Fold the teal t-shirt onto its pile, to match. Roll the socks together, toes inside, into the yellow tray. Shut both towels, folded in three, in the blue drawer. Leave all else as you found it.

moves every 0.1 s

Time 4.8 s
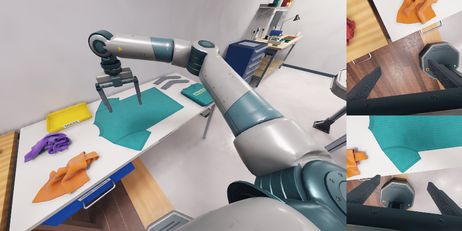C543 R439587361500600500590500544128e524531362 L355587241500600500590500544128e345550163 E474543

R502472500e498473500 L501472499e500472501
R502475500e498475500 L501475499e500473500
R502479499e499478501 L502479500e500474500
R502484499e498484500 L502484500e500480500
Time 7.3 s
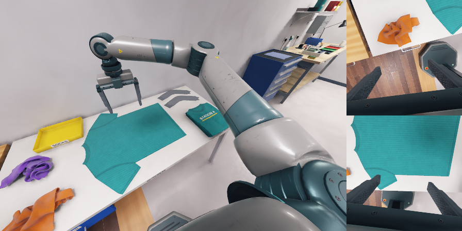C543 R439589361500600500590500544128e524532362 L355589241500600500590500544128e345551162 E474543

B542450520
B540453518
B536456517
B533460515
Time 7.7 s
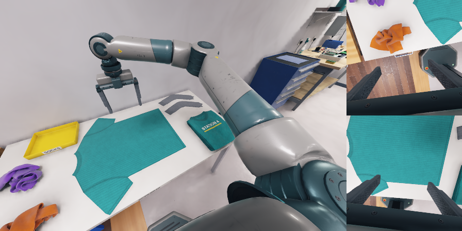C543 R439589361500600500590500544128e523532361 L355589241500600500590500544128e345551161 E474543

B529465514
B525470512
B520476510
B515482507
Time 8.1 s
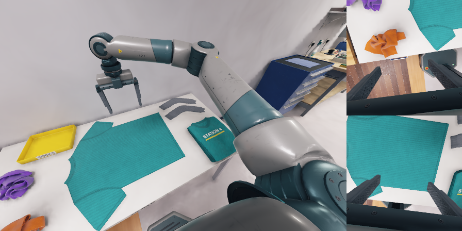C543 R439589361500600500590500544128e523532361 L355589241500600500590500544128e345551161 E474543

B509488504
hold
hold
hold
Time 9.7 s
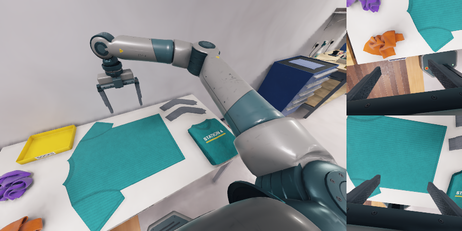C543 R441589362500600500590500543128e525532362 L356589243500600500590500543128e344550164 E475543

E571539
E588549
E585547
E560533
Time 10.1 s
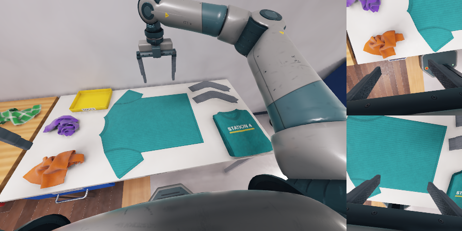C554 R486585376500600500599500512128e566528349 L367586290500600500599500512128e331547219 E494554

hold
hold
hold
hold
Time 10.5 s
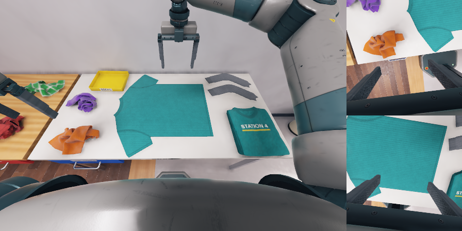C557 R502584377500600500600500501128e579527342 L374585306500600500600500501128e331546239 E500557

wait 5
L501501498500499500500
L501502498
L501503498500498500500
L501504498
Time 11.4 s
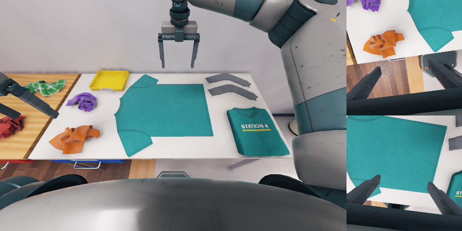C557 R502584377500600500600500501128e579527342 L374586305500600500600500502128e331546238 E500557

L501506498500498500500
L501507498500497499500
L501509498500496499500
Re498502501 L501510498500496499500e500507499
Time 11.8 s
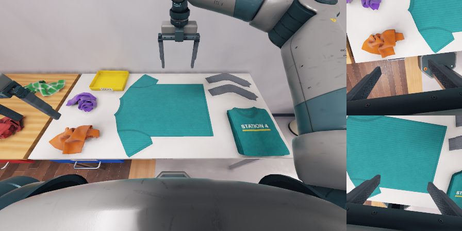C557 R502584377500600500600500501128e579527342 L374588305501600499600499504128e331547237 E500557

L501511497499496499500e500508498
L502512497499496499500e500508498
L503514497499496499500e501508499
L504515497499495499500e500509498
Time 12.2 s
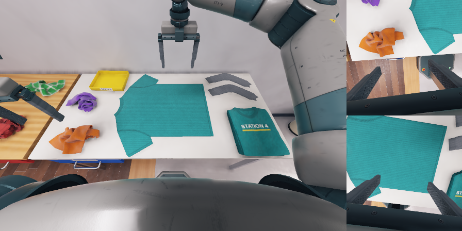C557 R502584377500600500600500501128e579528342 L375592305502600498600498510128e331550236 E500557

L505517498500495498500e501511498
L506518498500495498500e501512498
L507519498499495498500e500513498
L508520498499495498500e501514501
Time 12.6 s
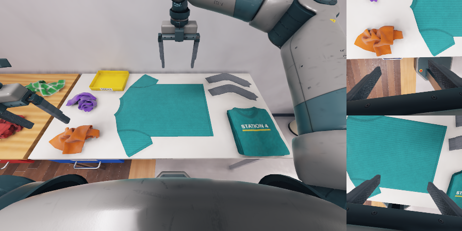C557 R502584377500600500600500501128e579528342 L376599304504600498599496515128e331554235 E500557

L510521498499495497500e502515502
L512522499499496497500e501516501
L513523499499496497500e502516503
L515524499499496497500e502517503
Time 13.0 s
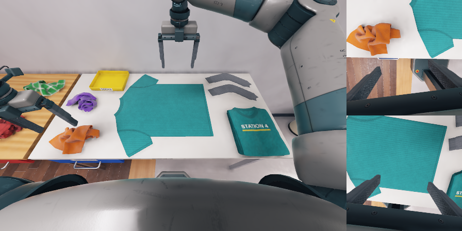C557 R502584377500600500600500501128e579528342 L379606304508600497598493520128e332560236 E500557

L517525500499496497500e502519504
L519525501500496496500e504519506
L522525501499497496500e503518508
L524525501499497496500e504519510
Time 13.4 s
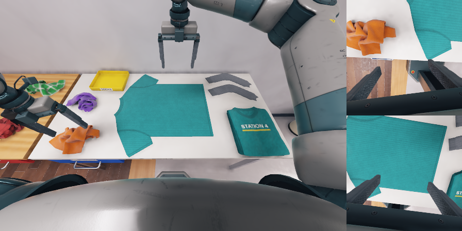C557 R502584377500600500600500501128e579528342 L385615305512599496596490525128e333566237 E500557

L526524501499498496500e504518512
L527524502499498496500e505519513
L529523503500499496500e505518514
L531523503500500497500
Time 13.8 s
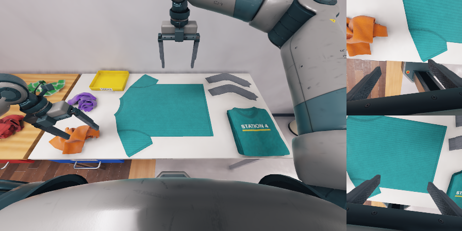C557 R502584377500600500600500501128e578528342 L393623306516599495595486527128e334572241 E500557

L532522503500500497500e506519518
L534521502499501497500e507519521
L534519502499501497500e508517523
L535518502499502497500e508516524
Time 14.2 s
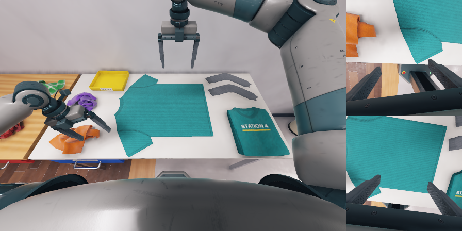C557 R502584377500600500600500501128e578528342 L403631307519598494595483527128e336578248 E500557

L535517502500502497500e508514524
L535516502500503498500e508513526
L534515501500503498500e509509528
L533514500500503499500e509507529
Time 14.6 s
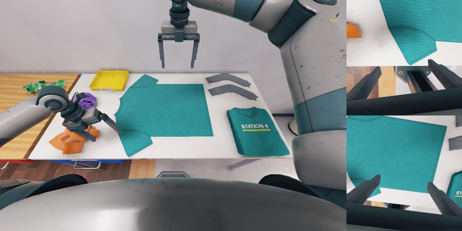C557 R502584377500600500600500501128e578528342 L414637308521597492595481524128e339582256 E500557

L532513499500504499500e509505529
L531512498500504500500e509503530
L529510497500504500500e509501529
L527510497500504501500e508499529
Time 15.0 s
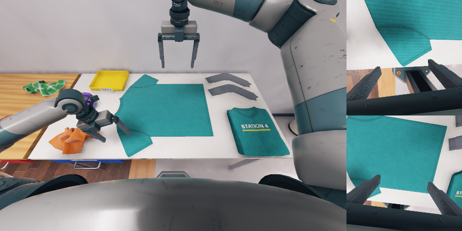C557 R502584377500600500600500501128e578527342 L424641308521597491596481520128e341583265 E500557

L524509496500505501500e509497529
L522509496500505502500e509495530
L519508496500505502500e508493528
L516507495500504503500e508492527
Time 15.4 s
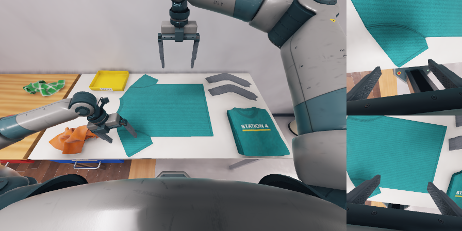C557 R502584377500600500600500501128e578527342 L432644307519598490597483515128e344582275 E500557

L514507495501504503500e508491525
L511506495501504503500e508489524
L509506495501504503500e507487523
L507505495500504503500e507487522
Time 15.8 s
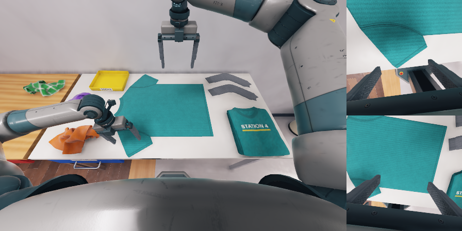C557 R502584377500600500600500501128e578528342 L435647306515598490599486510128e346578283 E500557

L505505495500503504500e506487521
L502505495500503504500e508487520
L501504495501503504500e507487518
L500503495501503504500e506486517
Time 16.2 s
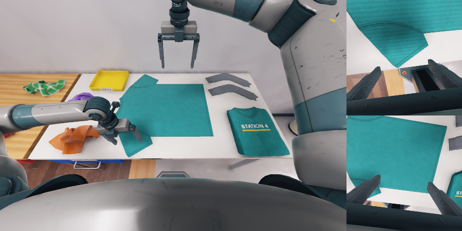C557 R502584377500600500600500501128e578527341 L436649304510599490599490507128e348574289 E500557

L499503496501502504500e506486516
L498503496501502504500e505487514
L497503497501502504500e505488513
L497502497e504488510
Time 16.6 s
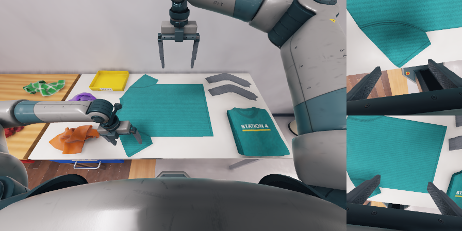C557 R502584377500600500600500501128e578527341 L435650303506599491600495504128e350570293 E500557

L496501497500501503500e504488510
L496501497500501503500e504490509
L496500498500501503500e504492508
L497500498e503492506
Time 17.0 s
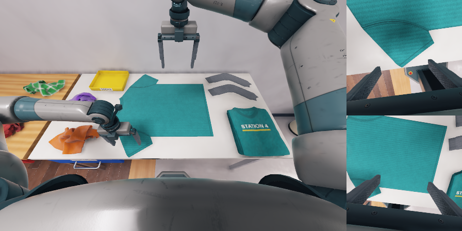C557 R502584377500600500600500501128e578527341 L434651303502600491600498503128e351566296 E500557

L498500498500501502500
hold
hold
L500499499
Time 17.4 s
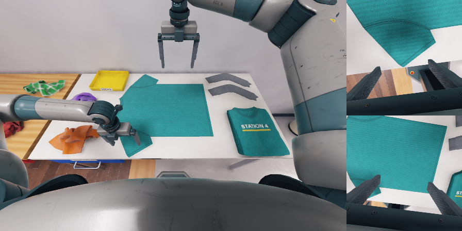C557 R501584377500600500600500501128e578527341 L433651303501600491600500502128e351565297 E500557

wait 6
L502499498
hold
L502498498
hold
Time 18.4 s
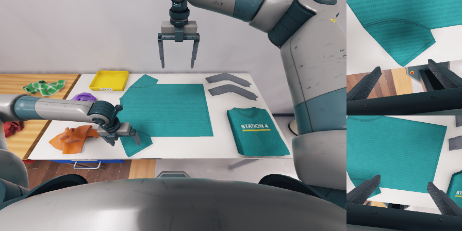C557 R502584377500600500600500501128e578527341 L433651302501600491600500502128e351565297 E500557

hold
L501499499
R501499498500500500497 L501499499501500500497
R504504496501500500500 L501500499
R508511492502500500493 L501502499501500501493
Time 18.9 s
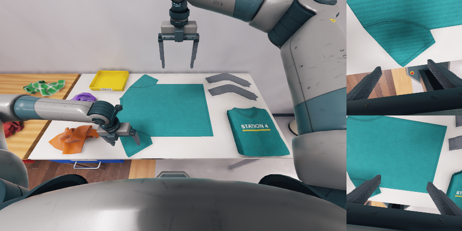C557 R502585377500600500600500501125e578528341 L433651302501600491600500502125e351565297 E500557

R515521486503500500500 L501504498
R521531481504500500492 L501506498501500500492
R526538477504500500500 L501507498501500500500
R527540475504500501494 L501508498501500500494
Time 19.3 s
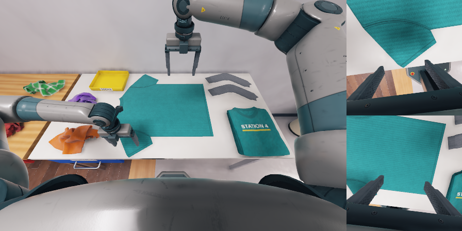C557 R507594372501600504600499501110e587532340 L433653302500600492600500502110e351566297 E500557

R527541474505500501500 L501508499501500500500
R527541474505500500493 L501508499502500500493
R528542474505499500500 L501508499
R527541474504499500492 L501508498502500500492
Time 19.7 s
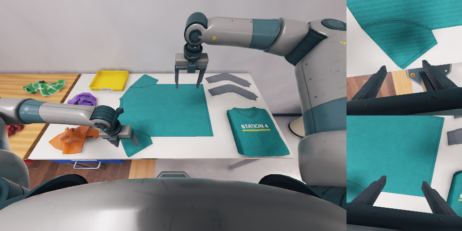C557 R516607364500599510600500501097e598540337 L433656302500600494600500502097e351568297 E500557

R528542474504500500500e530522487 L501508498e502502502
R527541474505500500494 L501508498501500500494
R527542474505500500500 L500508499502500501500
R527541474505500500493 L500508499502500501493
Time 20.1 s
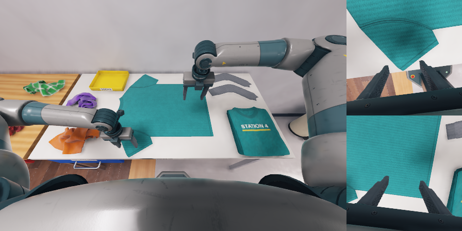C557 R525621356500599516600500501083e608547332 L433659302500600495600500502083e352569297 E500557

R527541474505500500500 L500509498
R527541474505500500492 L501509498501500500492
R527541475505500500500 L501508498501500500500
R527542475505499500493 L501508499502500500493
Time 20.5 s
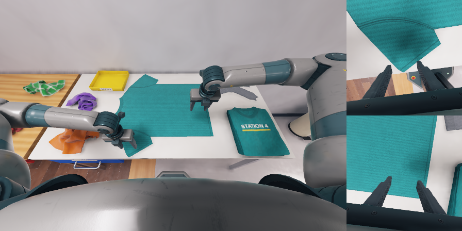C557 R533635349500598521600500501068e617557327 L433662302500600497600500502068e352572297 E500557

R527542475505499500500 L500508499
R527541474505500500494 L500508499502500500494
R527541474505500500500 L500508498
R527541474505500500492 L501508498501500500492
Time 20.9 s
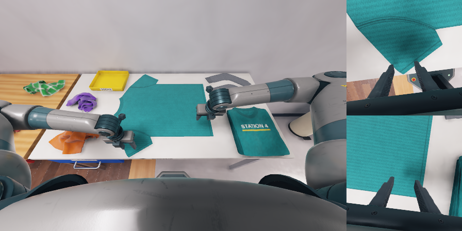C557 R542649341500596527600500502055e625566319 L433665302500600498600500502055e352574296 E500557

R527541474505500500500 L501508499501500500500
R527541475505500500497 L501508499502500500497
R524536477504500500500e519520473 L500507499
R519530481504500501500e515514478 L500506498
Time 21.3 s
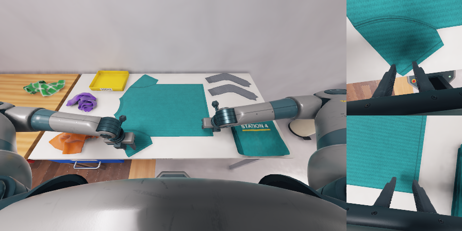C557 R551663333500595532600500502044e632575309 L433668302500600500600500502044e353575296 E500557

R513519487e509509485 L500504499
hold
R502503497
hold
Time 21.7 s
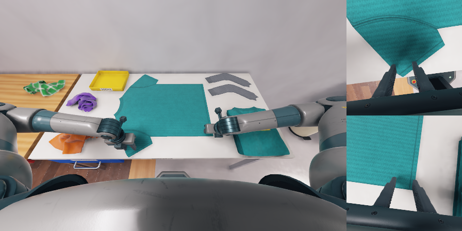C557 R554668330499594534600501502044e635577305 L433669302500600500600500502044e353576296 E500557

hold
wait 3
L499499499
R500499499
hold
